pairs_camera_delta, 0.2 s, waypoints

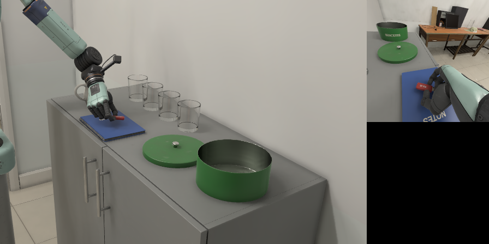R -231 -7 1449, 44 84 31, -2 36 -93, 6, tips 19 32 106, 18 62 107, 6 45 64, -10 43 57, -21 42 52. Camera 590, 5 -92 -38

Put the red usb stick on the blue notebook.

position x=-1 y=+14 z=+5 rotation rx=-0.2 ry=+0.0 rz=+0.0 grip=-6 thumb thumb_x=+0 thumb_y=+4 thumb_z=-1 index index_x=+1 index_y=-4 index_z=-2 middle middle_x=+0 middle_y=+0 middle_z=-1 ring ring_x=+0 ring_y=+0 ring_z=-1 little little_x=+0 little_y=-1 little_z=+0
